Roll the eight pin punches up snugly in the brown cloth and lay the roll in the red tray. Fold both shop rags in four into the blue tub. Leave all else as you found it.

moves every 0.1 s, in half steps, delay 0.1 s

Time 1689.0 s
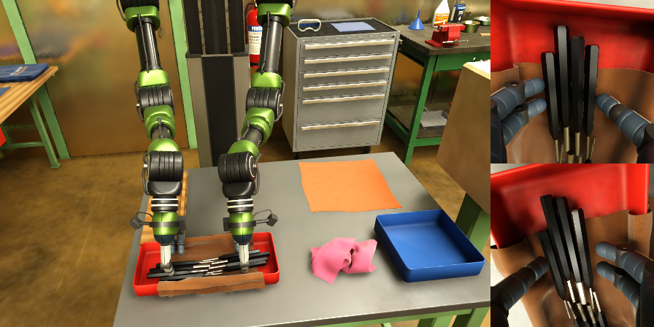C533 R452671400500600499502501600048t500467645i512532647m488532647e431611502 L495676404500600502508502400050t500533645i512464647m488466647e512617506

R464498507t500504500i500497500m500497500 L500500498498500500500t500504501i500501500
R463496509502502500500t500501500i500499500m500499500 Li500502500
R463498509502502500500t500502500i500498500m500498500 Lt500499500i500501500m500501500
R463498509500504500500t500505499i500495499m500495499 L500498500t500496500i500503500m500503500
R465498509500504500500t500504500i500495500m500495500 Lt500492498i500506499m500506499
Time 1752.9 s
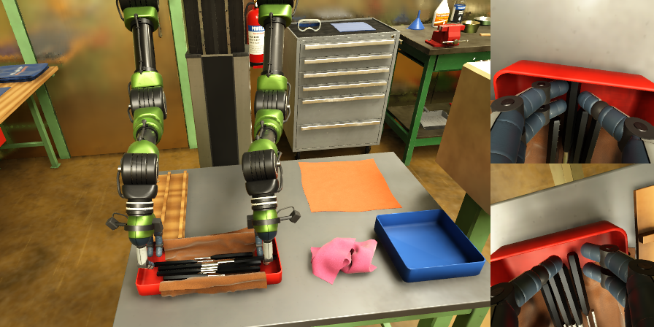C533 R438672403501600508506492600019t500481645i512517647m488518647e425612502 L508676407499600502512502401010t500515646i512488647m488488648e517621509

Lt500489495
Li500508497m500508497
Lm500509497
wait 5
L498498502500502500500
L498498502500504500500
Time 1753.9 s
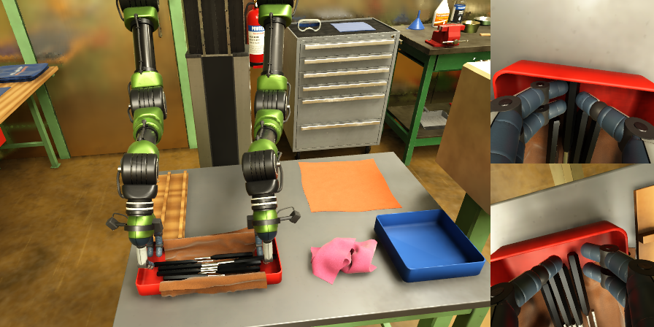C533 R438672403501600508506492600019t500481645i512517647m488518647e425612502 L508676407499600502512502401008t500512645i512487646m488487647e517621509

hold
L500498502500504500500
L500498502500504500500
L500496502500506500500
L498496502500506500500
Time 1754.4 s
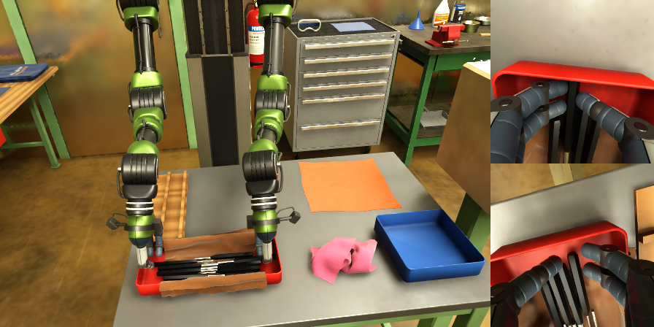C533 R438672403501600508506492600019t500481645i512517647m488518647e425612502 L508676406500600502509502400008t500512645i512487646m488487647e517621509

L498496502500506500500
hold
L500498502500504500500
hold
hold
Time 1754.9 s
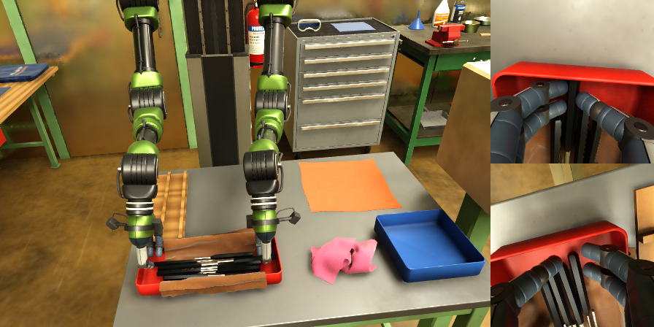C533 R438672403501600508506492600019t500481645i512517647m488518647e425612502 L508676406500600502506502400008t500512645i512487646m488488647e518621509

L500496502500502500500
hold
hold
hold
Lt500486494i500513495m500512495
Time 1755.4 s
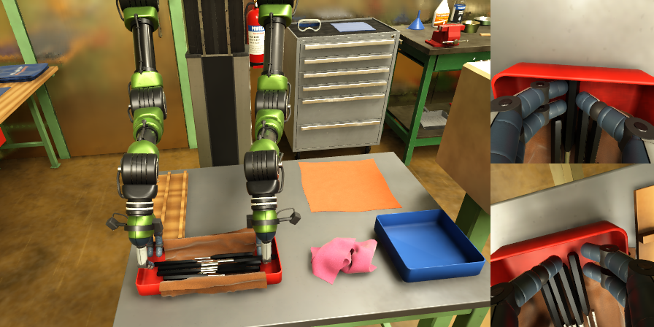C533 R438672403501600508506492600019t500481645i512517647m488518647e425612502 L508676406500600502504502400008t500512645i512487646m488488647e518621509

Lm500513494
L498494504500502500500t500485493i500514494
hold
L498492504
L500490502500502500500
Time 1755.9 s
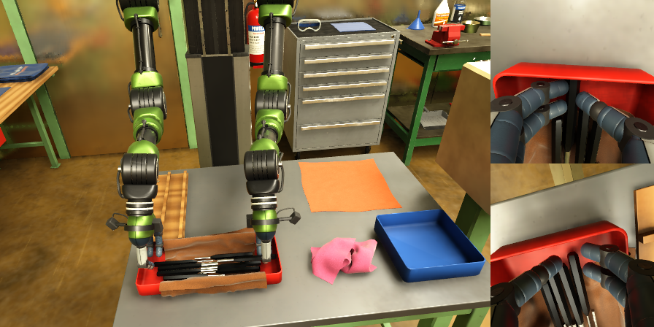C533 R438672403501600508506492600019t500481645i512517647m488518647e425612502 L508676407500600502504502400007t500512645i512488646m488488646e518621509

L500490502
L500490502
L500492502500502500500
hold
L498494502
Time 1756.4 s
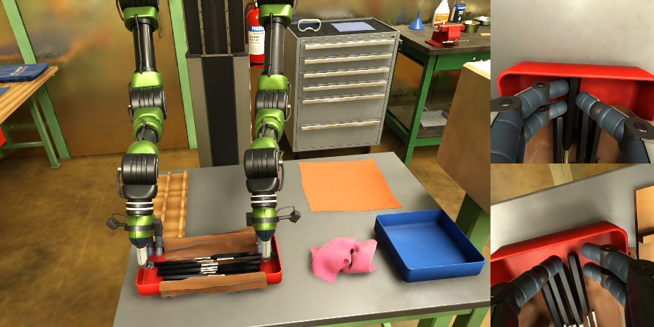C533 R438672403501600508506492600019t500481645i512517647m488518647e425612502 L508675407500600503503503400007t500512645i512488646m488488646e518621509

L496496502
L494496503
L494498503
L494498503
L492498503
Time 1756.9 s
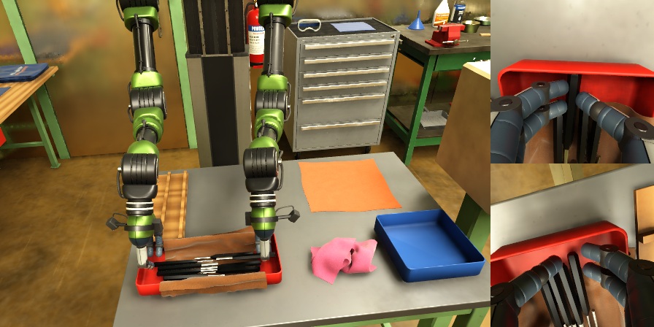C533 R438672403501600508506492600019t500481645i512517647m488518647e425612502 L507674407500600503502503400007t500512645i512488646m488488646e518621509

hold
L494496501
hold
hold
hold
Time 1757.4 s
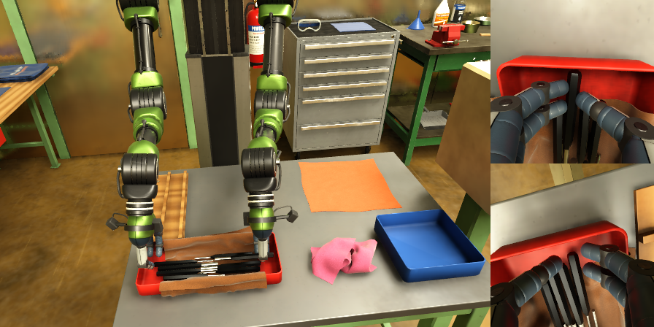C533 R438672403501600508506492600019t500481645i512517647m488518647e425612502 L506674406500600503502503400007t500512645i512488646m488488646e517620509

hold
L500496504
L500494504498498502500
L500492504500496502500
L500492502500496500500
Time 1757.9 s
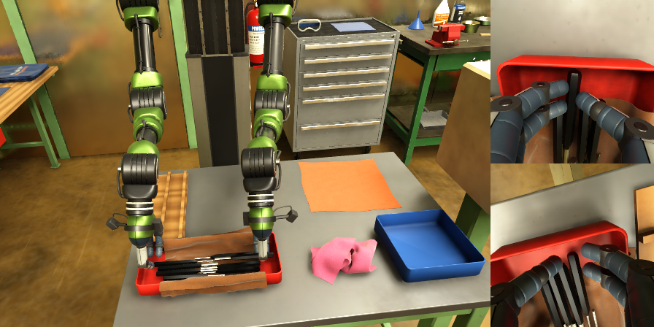C533 R438672403501600508506492600019t500481645i512517647m488518647e425612502 L506674406500600502502502400007t500512645i512488646m488488646e517620509

L500490502500496500500
L498492502500496500500
L498492502500496500500
hold
L496496502
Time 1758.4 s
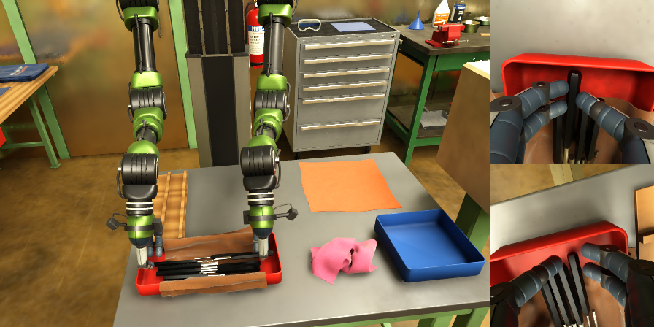C533 R438672403501600508506492600019t500481645i512517647m488518647e425612502 L506673407499600503505503400007t500512645i512488646m488488646e517620509

L494498503t500493497i500506498m500506498
L492500503
L490498501t500505505i500498504m500498504
L486498501
L484498501t500502503i500501502m500500502
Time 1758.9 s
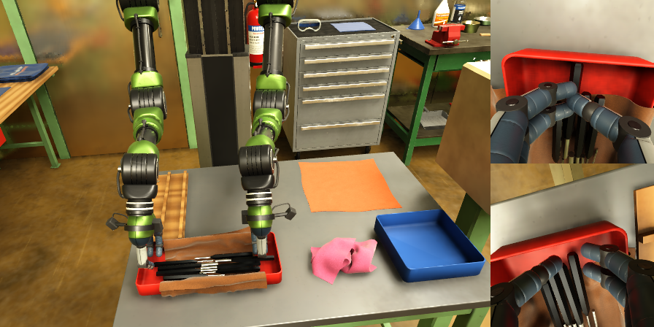C533 R438672403501600508506492600019t500481645i512517647m488518647e425612502 L505673406499600503506503400000t500504642i512495645m488495644e516620509

Lt500499499i500502499m500502499
Lt500491496i500508497m500508497
Lt500485492i500512494m500512494
Rt500499500i500502500m500501500 Lt500488494i500510495m500510495
R502498502498500500500t500496500i500504500m500503500 L502498502t500492496i500506497m500506497
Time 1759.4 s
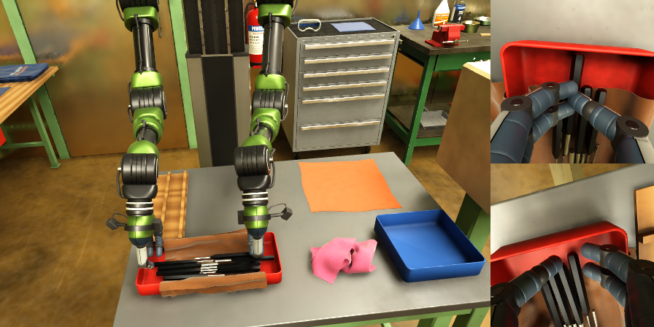C533 R438672403501600508506492600019t500481645i512517647m488518647e425612502 L503673406500600503506503400000t500504643i512497646m488497645e516620508

R504498502496498500500t500499500i500501500m500501500 L504498502498496500500t500498499i500502499m500502499
R508496501494496501500t500494500i500506500m500506500 L506496501t500510502i500490501m500490501
R514496499494496501500t500498500i500502500m500502500 L508496501496494498500t500511502i500490501m500490501
R518494496492494501500t500492500i500508500m500508500 L512496501496494498500t500511502i500489501m500489501
R522494494492496501500t500497500i500503500m500502500 L514496501496492498500t500504501i500497501m500497501
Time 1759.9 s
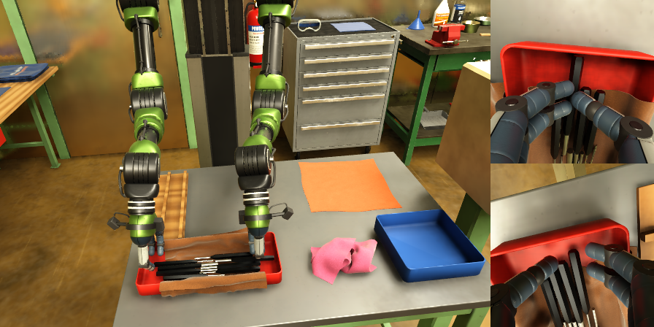C533 R439672403500600505504494600029t500476645i512522647m488522647e425613503 L504672406499600502508502400002t500510645i512491646m488491646e516620509

R522494496492496501500t500492500i500509500m500508500 L514496503t500505500i500495500m500495500
R522496496492496499500t500498500i500502500m500502500 L514496503t500501500i500499500m500499500
R520496496494496499500t500494500i500507500m500507500 L514498505t500504500i500496500m500496500
R520498494496496500500t500499500i500501499m500501499 L514500505t500501500i500498500m500499500
R520498494t500494500i500506499m500506499 L512502505t500504500i500496500m500496500
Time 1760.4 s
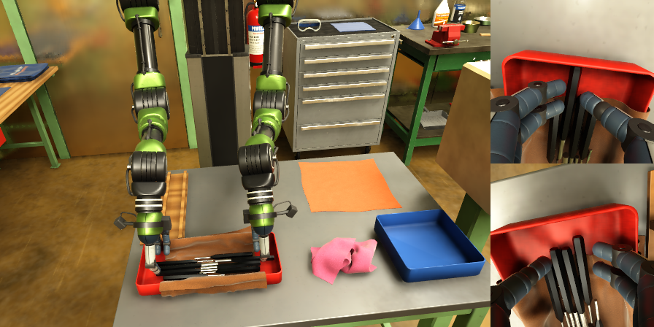C533 R444672401500600500501500600043t500469645i512530647m488529647e427614504 L507672406500600500511500401015t500517645i512485647m488485646e517621510

R520498494498498500500t500499500i500501500m500501500 L510502505
R518500496t500494500i500506500m500506500 L506504503
R516500497498498500500t500499500i500501500m500502500 L504506504
R512500497t500495500i500506500m500506500 L500508502
R510500497498498500500t500496500 L500510502
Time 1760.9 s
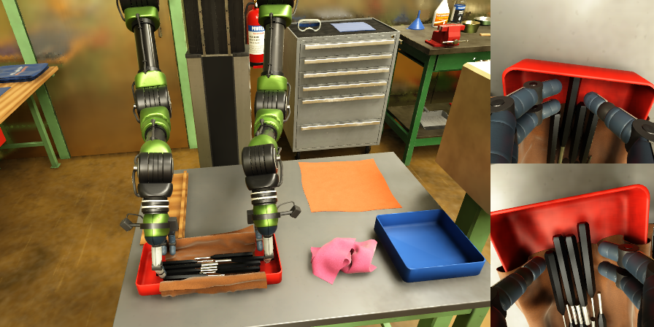C533 R447672400500600499500501600054t500464645i512535646m488535646e428612503 L509673407500600500511500401023t500521645i512481647m488481646e517621510

R506502499 L500512502
R504504502 L500512502502500500500t500499500
R502508502 L500510502
R500510502 L500506502i500501500
R500514502 L500504502t500498500i500502500m500501500
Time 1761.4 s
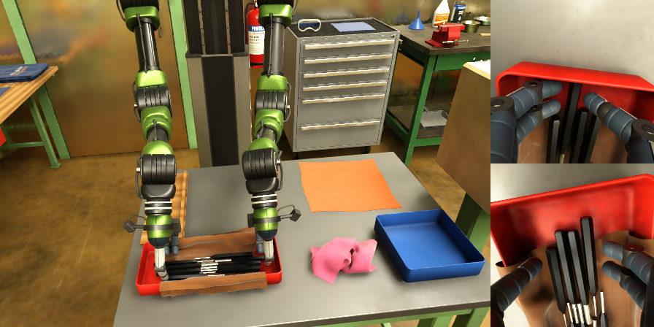C533 R449673399500600499499501600062t500460645i512539646m488539647e429611502 L509676407500600501511501401022t500520645i512481647m488481646e517621510

R498514504 Lt500494498i500505499m500504499
R498512504 Lt500499500i500501500m500501500
R498510504t500501500i500499500m500499500 Lt500496499i500503499m500503499
R500506502 L498498502t500499501i500502501m500503501
Lt500499500i500501500m500501500
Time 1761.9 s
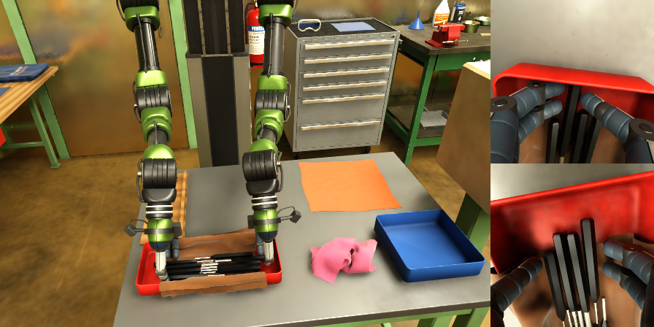C533 R449676399500600499499501600062t500460645i512539646m488539647e429611502 L509676407500600501511501401016t500517645i512484646m488483646e518621510

R500500500t500503500i500498500m500498500 Lt500496499i500504499m500503499
Rt500507499i500494499m500494499 Lt500496500i500505500m500505500
R498498500t500512498i500491499m500491499 Lt500497501m500503501
R498498500t500511498i500491499m500491499 L500498502t500501500i500500499m500499500
Rt500507499i500494500 Lt500496498i500502498m500502498
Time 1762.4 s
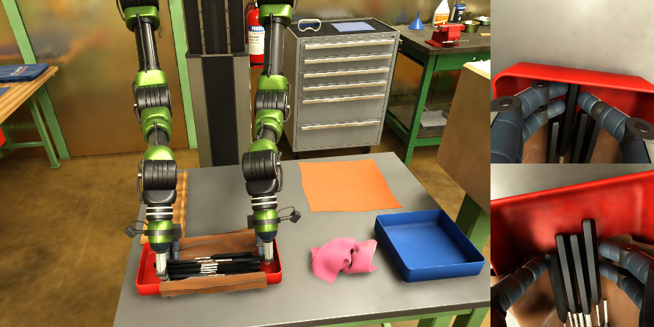C533 R449676399500600499499501600051t500466645i512534646m488534646e429611501 L509676407500600501511501401010t500514646i512487647m488486647e517621510

R500500498t500497501i500502501m500500501 Lt500491495i500505497m500505497
Rt500496502m500501501 Li500506498m500506498
R500500498i500501501m500499501 Lt500492497i500507498m500506498
Rm500498500 Lm500507498
Rt500502500i500499500
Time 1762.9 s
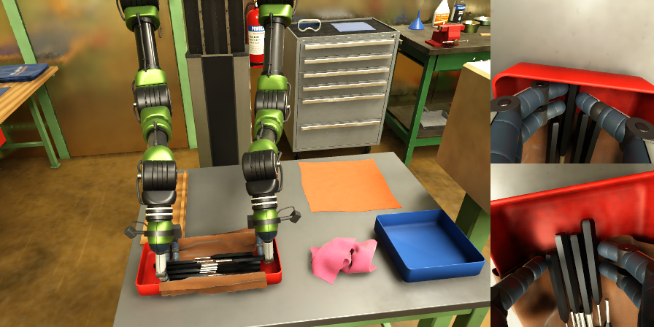C533 R449676398500600499499501600053t500464646i512534647m488535647e429610501 L509677407500600501511501401008t500512644i512488646m488486646e517621510

Rt500507498i500495499m500495499
Rt500511497i500492498m500492498 Lt500492497
Rt500510498
Rt500505499i500496499m500495499
Ri500496500
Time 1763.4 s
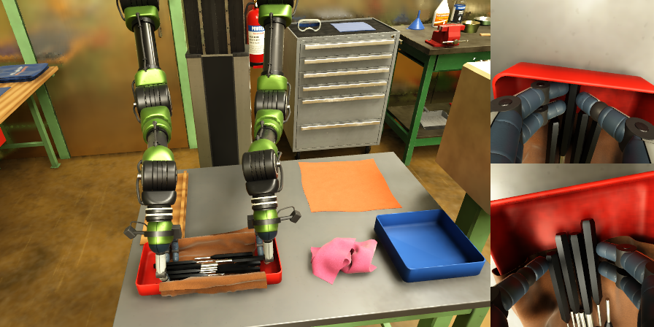C533 R449676398500600499499501600049t500467645i512532646m488534646e429610500 L509676406500600501511501401008t500512644i512488646m488487646e517621510

Rt500503500i500497500m500496500
Rt500502500i500498500m500497500
hold
Rt500502500i500499500m500498500 L498498502
hold
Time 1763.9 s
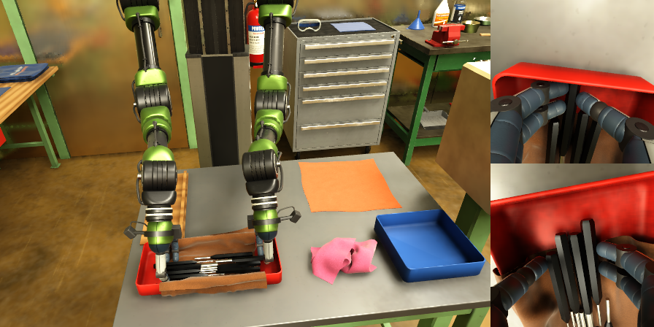C533 R449676398500600499499501600050t500466645i512533647m488535647e429610501 L509676406500600501511501401008t500512644i512488646m488487646e517621510

L496498500
Ri500498500m500497500 L494498501
L492498501
L490498501
hold
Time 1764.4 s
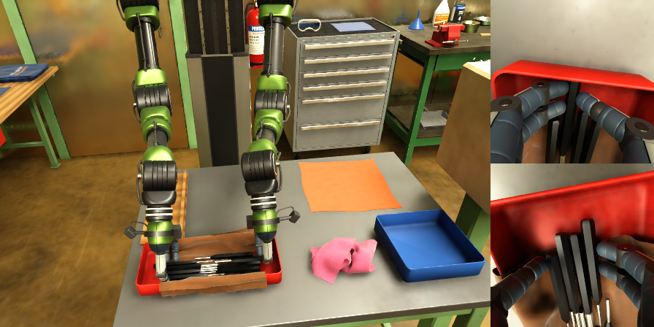C533 R449676398500600499499501600051t500466645i512533647m488535647e429610500 L508676406500600501511501401008t500512644i512488646m488487646e517621510

L492496503
L494496503
hold
Rt500502500i500499500 L496498502
Rm500498500
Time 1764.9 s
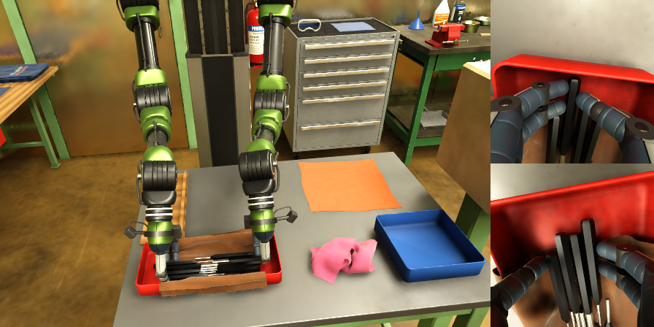C533 R449676398500600499499501600051t500466645i512533647m488535647e429610500 L507676406500600501511501401008t500512644i512488646m488487646e517621510

hold
hold
hold
R500498504t500501500i500500499m500499500 Lt500494498i500506498m500505498
R499498506t500498500i500502500m500500499 Lt500498499i500502499m500502499
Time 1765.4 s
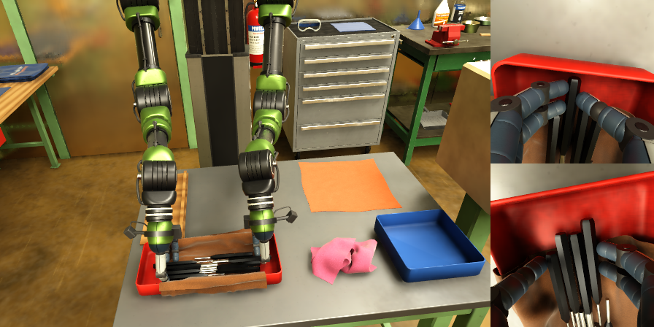C533 R449676398500600499499501600051t500466646i512533647m488535647e429610500 L507676406500600501511501401008t500512644i512488646m488487646e517621510

R499496508t500497500i500503500m500501500 Lt500501500i500499500m500499500
R499492508 L502498504t500502500i500498500m500498500
R499486506m500501500 L504498504t500503500i500497500m500497500
R498480504 L508500505
R498478504502500500500 L510500503i500497500
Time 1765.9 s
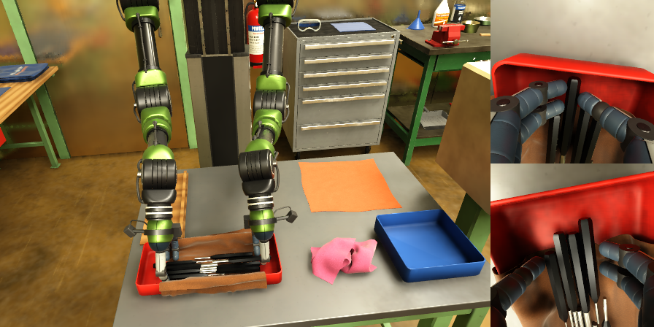C533 R449675399500600499499501600056t500463646i512536647m488536647e429611501 L507676406500600501511501401013t500515644i512486646m488485646e517621510

R496478502 L510500503t500502500
R496480502t500501500 L508498503t500502501i500499500
R494484503504500500500t500504500i500497500m500497500 Lt500498500i500503500m500502500
R493490507506502499500 L502498504t500499501i500502501
R489492507508502499500i500498500 Lt500499500i500501500m500501500
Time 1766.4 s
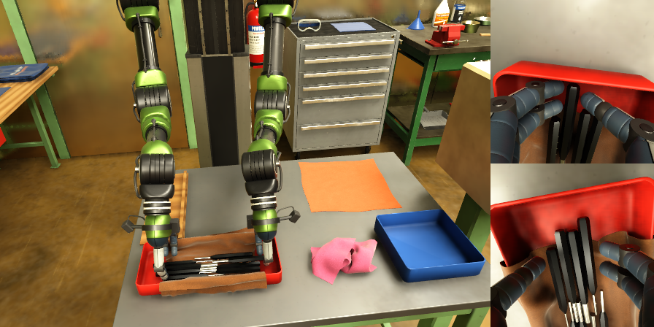C533 R448672399500600500499500600054t500464646i512536647m488536647e429611501 L508676407500600501511501401016t500517645i512484646m488483646e517621510

R487496509508502499500t500506499i500495499m500495499 Lt500495498i500504498m500504499
R485496509508502499500t500501500i500499500m500499500 Lt500496501i500505500m500504501
R483496510508502499500t500504499i500497500m500497500 Lt500497501
R481496512508502501500t500503500i500497500m500497500 Lt500501500i500499500m500499500
R481496512508502501500t500502500i500499500m500498500 Lt500496497i500502498m500503498
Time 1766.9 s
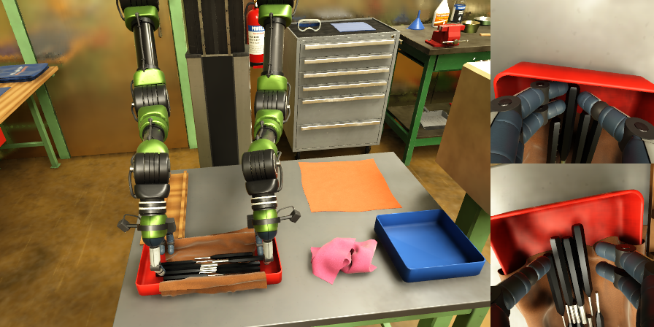C533 R446671400500600505500495600045t500469645i512532646m488532646e428610500 L509676407500600501511501401010t500514646i512487647m488486647e517621510

R481496512508504501500t500505499i500496499m500496499 Lt500492496i500505497m500506497
R483496512510504499500t500504500i500496500m500495500 Lt500491496i500506497
R483498512510502499500i500496500 Li500507498m500507498
R483498512512502499500t500503501i500496501m500496501 Lm500507497
R481498512512502499500i500496501m500496501 L498498502
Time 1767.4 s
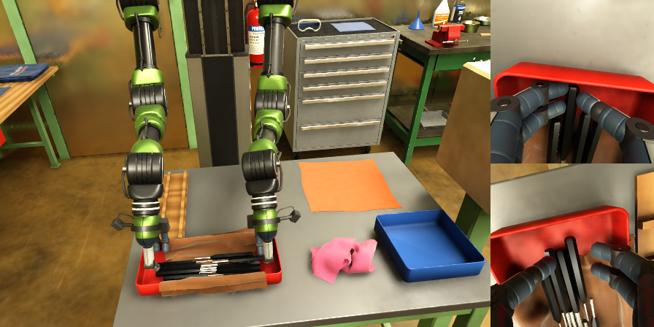C533 R442671402500599511502489599034t500475645i512527646m488526646e427609499 L509677407500600501511501401008t500513644i512488646m488487646e517621510

R481498512512502499500t500503500i500496500m500495500
R481500512512500499500t500501500i500499500m500498500 L496498502
R483500512512500501500t500505499i500496499m500496499 L494498501
R483500512512500501500t500501500i500499500m500499500 L492498501
R485500511512502501500t500504499i500496499m500496499 L490498501
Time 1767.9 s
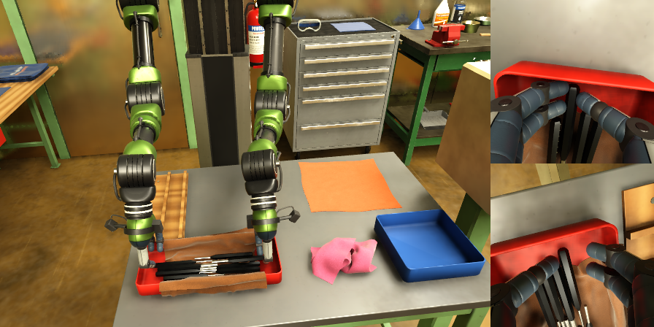C533 R439671404501598520503480598026t500478645i512522647m488521647e425606496 L508677407500600501511501401008t500513644i512488646m488487646e517621510

R489500507512502499500t500502500i500497500m500497500 L490496501
R492502505512502499500i500499500m500498500 L490496503
R494504505t500505499i500496499m500496499
R496506504t500499500i500500501m500499500 L494498503
R498510504t500503499i500497499m500497499
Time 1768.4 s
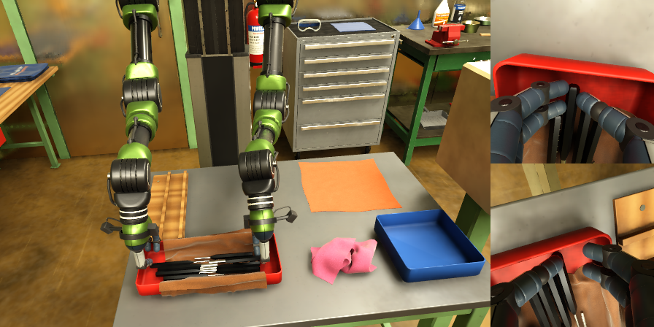C533 R437672405501596528504472596018t500483645i512519646m488517646e425601492 L506676407500600501511501401008t500513644i512488646m488487646e517621510

R498512504t500498501i500499501m500501501
R500512504t500502500i500498500m500499500
R501512506t500505499i500496499m500496499
R501512506t500496502i500500501m500501500
Rt500492503i500501500 L500498500
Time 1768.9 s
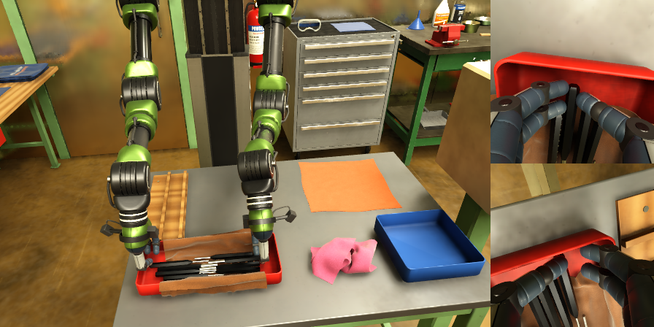C533 R436673405501596528504472596010t500488643i512516646m488515646e424600491 L506676407500600501511501401008t500513644i512488646m488487646e516621510

Rt500488505
Rt500487505i500501500
Rt500485505
Rt500485504
Rt500485504
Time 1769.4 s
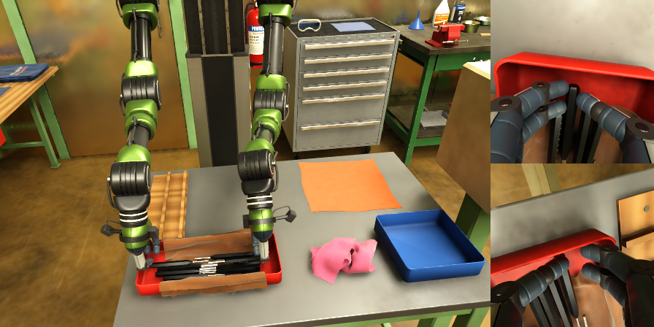C533 R436673405501596527504473596012t500487644i512517646m488517646e425600491 L506676407500600501511501401008t500513644i512488646m488487646e516621510

Rt500486504
hold
Rt500501500
Rt500503499
Rt500505499
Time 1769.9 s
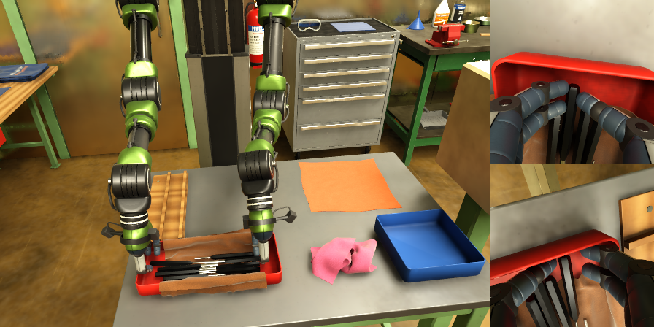C533 R436675405501596528504472596025t500475647i512517647m488517646e425600491 L506676406500600501511501401008t500512644i512488646m488487646e516621510

R500498504t500505499 L500496502t500493498m500506498
R504496504t500504499 L500494502498500500500t500497499i500503499m500503499
R506496503 L502494502t500501500i500499500m500499500
R510496505 L502492504t500502500i500498500m500498500
R510498505t500501500 L504488504t500499500i500501500m500501500
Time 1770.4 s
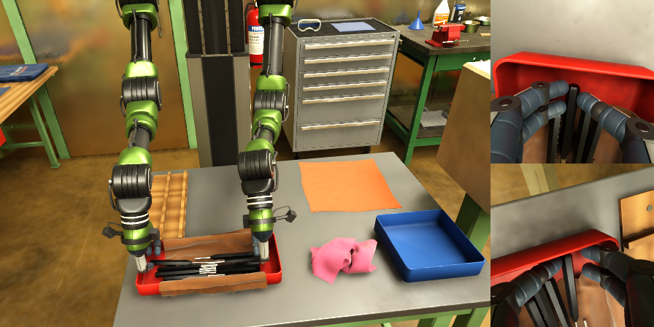C533 R437675405501596528504472596019t500481646i512517647m488517646e425600491 L506676406500600501511500401009t500514644i512488646m488487646e516621510

R512498505 L502484504502500500500t500501500i500498500m500499500
R512498505 L502480502t500502500i500497500m500498500
R514498505 L502476500504500502500t500507501i500493501m500494501
R514498505 L502474500t500504501i500497501m500497501
R514498505 L502472500504500502500t500505501i500496501m500496501
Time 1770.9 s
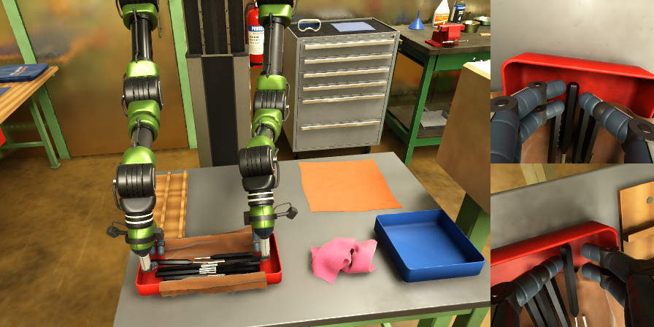C533 R439675406501596528504472596018t500482646i512517647m488517646e426600491 L507673407500600501511501401015t500516645i512484646m488484646e517621510

R512498505 L502474502t500502500i500498500m500498500
R508498505 L502478502504500500500t500503500i500497500m500497500
R506498505 L502482504t500501500i500499500m500499500
R503498506 L502486504506500499500t500505500i500495500m500494500
R496498504 L503490506508500501500t500501500i500498500m500498500
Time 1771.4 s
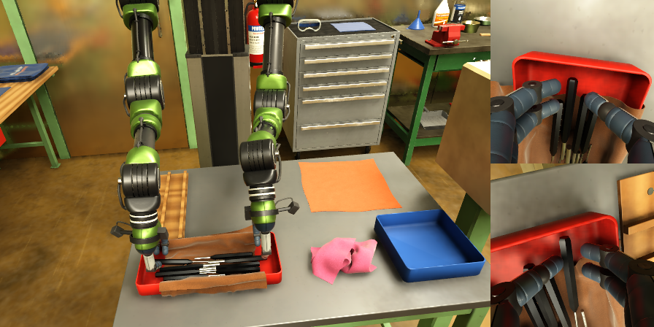C533 R442675406501596528504472596018t500482646i512517647m488517646e427600491 L507669406499600504511504401024t500521645i512480647m488480647e517620508

R490496503 L501494512512498501500t500508500i500492500m500492500
R486496501 L502496518514498503500t500502500i500498500m500499500
R486494501 L502496524514498503500t500509500i500491500m500491500
R486494501 L504496528514500503500t500501500i500499500m500499500
R490496499498500500500 L505496530514500501500t500509500i500491500m500491500
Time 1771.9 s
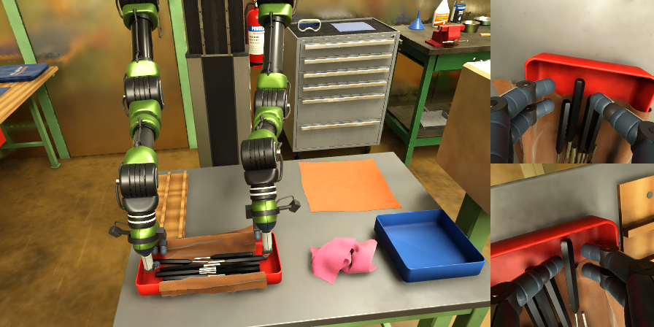C533 R440675406501596528504472596018t500482646i512517647m488517646e426600491 L507668409498599511512511401038t500528645i512473647m488473647e517618506

R494496499494500501500 L505496530514498501500t500501500i500499500m500499500
R498498496490500501500 L502498528514498501500t500509500i500491500m500491500
R499500494488500501500 L502498526514498501500t500501500i500499500m500499500
R499500494486500501500 L502498524510500501500t500509500i500491500m500491500
R499502494486500501500 L504498522t500501500i500499500m500498500
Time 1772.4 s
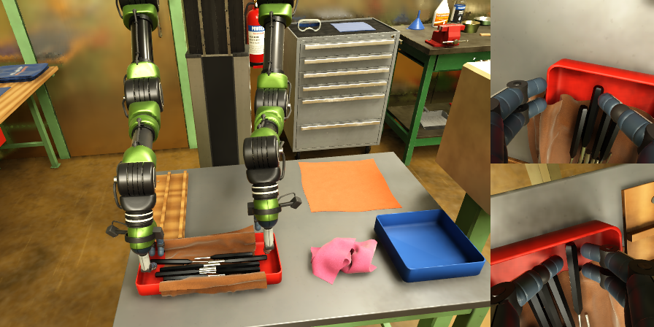C533 R439674404501597524504476597018t500482646i512517647m488517646e426602493 L508667414497598521513521403054t500536646i512465647m488465647e517618506

R499500494486500499500 L504498520t500509500i500491500m500491500
R502500496488500499500 L504498520t500501500i500498500m500498500
R502500500490500501500 L504500518498500500500t500509500i500491500m500491500
R504500500 L504500518t500502500i500498500m500498500
R506502503 L503500516t500509499i500491499m500491499
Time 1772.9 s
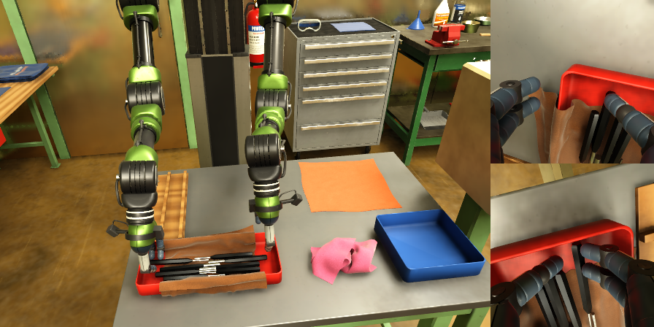C533 R439675402501599516504484599018t500482646i512517647m488517646e426606496 L509667418497597523512523404068t500543646i512458647m488458647e518620508

R510500503 L503502516t500502499i500497499m500497499
R512500503m500499501 L503500514498500500500t500508500i500492500m500492500
R512500505 L503502512t500501500i500498500m500499500
R510498505 L503502510t500507500i500493500m500493500
R508498505 L503502508498500498500
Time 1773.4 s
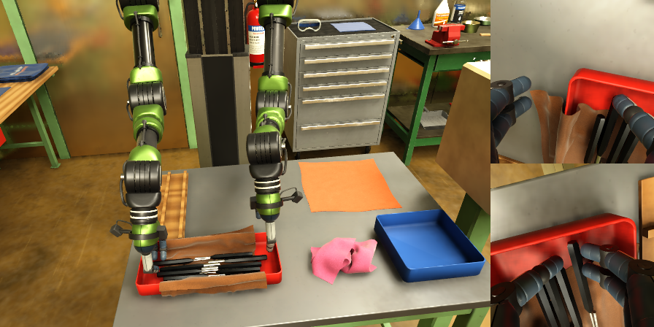C533 R441675402500599515504485599018t500482646i512517647m488517647e426607497 L510668420497598522512522403085t500552645i512450647m488450647e518622511

R502498504t500501500 L501502506t500505500
R496498502 L500506504
R490498501 L500508502
R486496501m500500499 L500512502
R484496499 L500514502i500499500
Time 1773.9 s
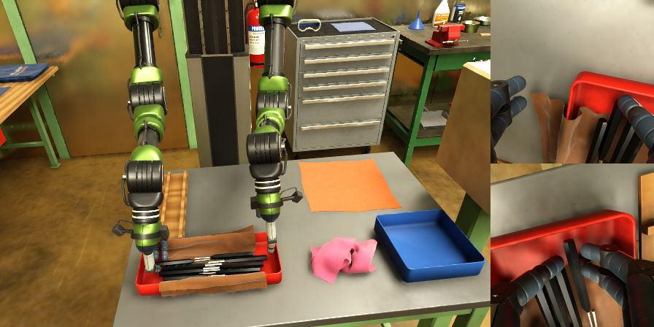C533 R442675403500599515504485599017t500483646i512517647m488516647e427607497 L510669421498598521513521403095t500557645i512445647m488445647e519623512

R486496499t500499500 L500516502
R490498497m500501500 L498514502
R494498495498500498500 L498512502
R497498490496500498500
R499498488 L498504502
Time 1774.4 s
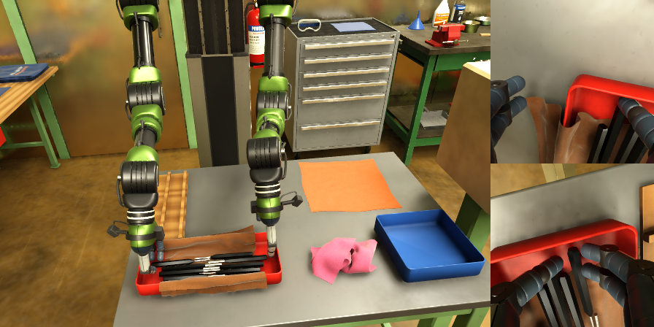C533 R439675402500599514504486599017t500482646i512517647m488516646e426606496 L510672421498598521513521403095t500557645i512444647m488445647e519623512

R501498488496500500500 L494500503
R501498490496500500500 L492498503
L488498503
R504500498 L488498501
R508500501m500499500 L486498501
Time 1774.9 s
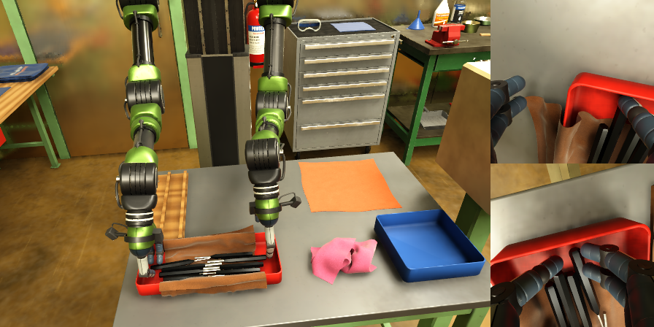C533 R439675399501599512504488599018t500482646i512517647m488517646e426604495 L509673421498598521513521403095t500557645i512444647m488445647e518623513

R510500503 L488498501
R512500505 L488498501
R513500507
R512500505 L496496502
R508498505m500499501 L500492502
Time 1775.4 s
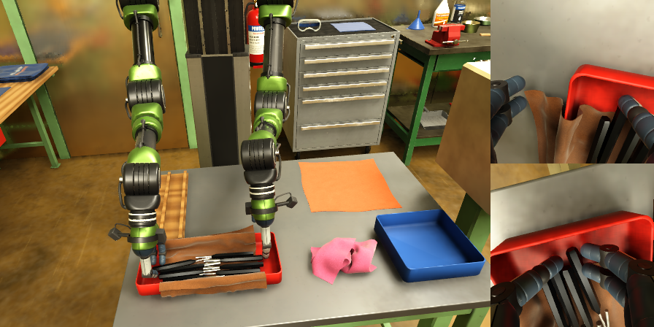C533 R441675399501599512504488599018t500482646i512517647m488517646e427604495 L507673421498598521513521403095t500557645i512444647m488445647e517623512

R504496504 L504488502
R498492504t500501500 L506486503
R496490502 L506488503
R492488503m500499499
Rm500500499
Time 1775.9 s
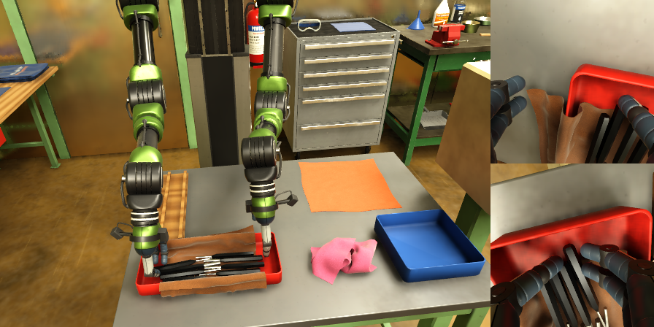C533 R442675399501599512504488599017t500482646i512517647m488516647e427604495 L507671421498598521513521403095t500557645i512444647m488445647e518623512

R494492503
hold
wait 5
R500496504
hold
hold
